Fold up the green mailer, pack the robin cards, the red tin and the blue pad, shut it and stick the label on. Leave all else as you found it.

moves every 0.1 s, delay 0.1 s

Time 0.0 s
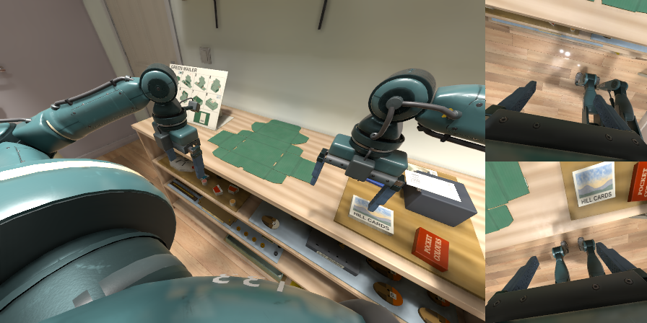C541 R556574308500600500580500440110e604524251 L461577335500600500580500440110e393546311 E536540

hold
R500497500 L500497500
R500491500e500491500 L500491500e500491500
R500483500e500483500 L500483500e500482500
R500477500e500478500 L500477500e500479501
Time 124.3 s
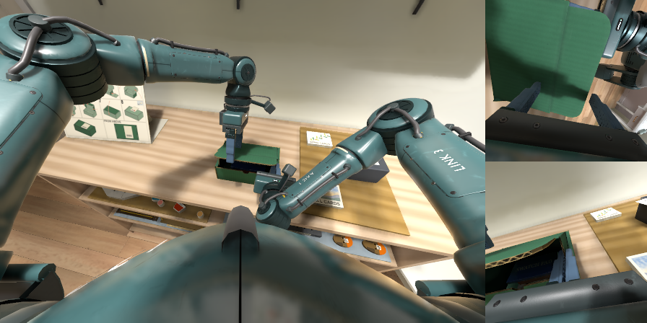C550 R528607337520532593597504478002e574548311 L495591335494593464481463409093e441522311 E499549

hold
hold
R500500500501500500522
hold
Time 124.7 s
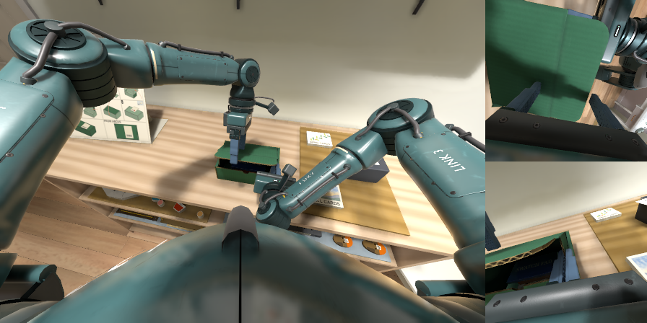C550 R528607337520532593597504478002e574548311 L496592335494593464481464409093e441522312 E499549

hold
hold
hold
hold
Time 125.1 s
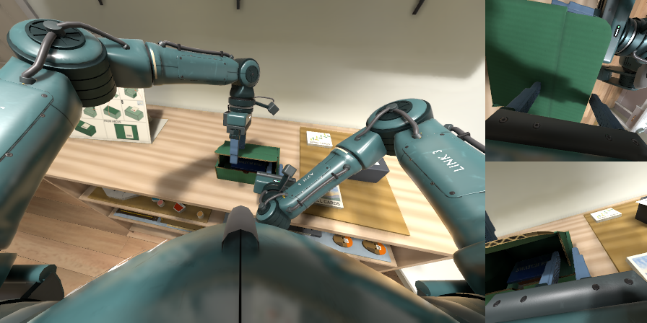C550 R528607337520531593597504478024e574549311 L496592335495593464481464409093e441522312 E499549

R499499499
R498495493
R496490485e491494503
R494488482500499499500e467472508
R498489483500499498500e459461508 Le500500500
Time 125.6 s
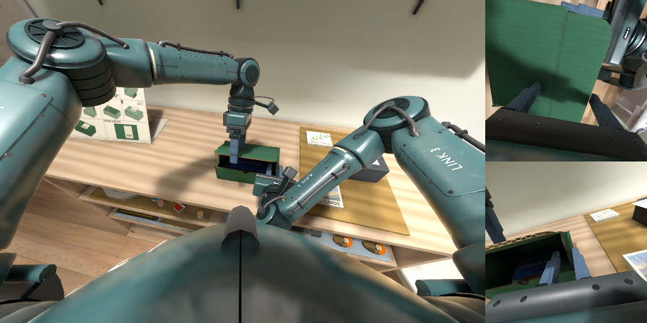C550 R527604333520531593597504478024e572547312 L496591335494593464481464409093e441522312 E499549

R517492487499500498500e488472502
R537497490498500498500e525489497
R545500492498499499500e549501492
R542500495497499500540e562503486
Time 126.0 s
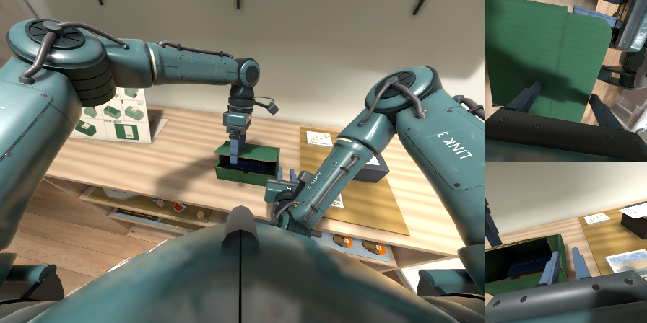C550 R536602327520532593598501479024e567536313 L496591335494593464481464409093e441522312 E499549

R531499507493498501540e563492479
R520497519488498503540e560481472
R513495526485497504540e557478466
R510495529484497505540e553484463
